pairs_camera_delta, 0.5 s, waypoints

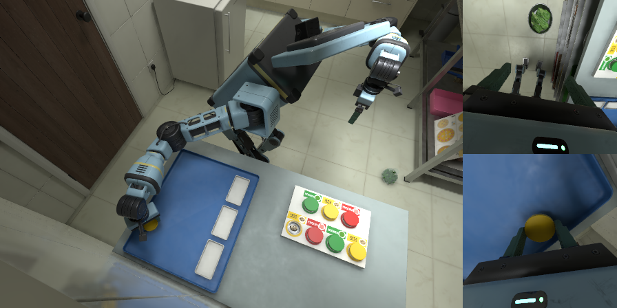R -325 277 961, -1 50 86, -84 46 -28, 57. L 506 -175 972, 0 50 86, -52 74 -43, 110. Base. Camera 1009, 0 -50 -86

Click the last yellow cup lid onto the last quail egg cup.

R: position x=+98 y=-24 z=-46 rotation rx=+0.1 ry=+0.1 rz=-0.1 grip=-9 | L: position x=+0 y=+0 z=+0 | base forward=+0 left=+0 turn_left=+0.0
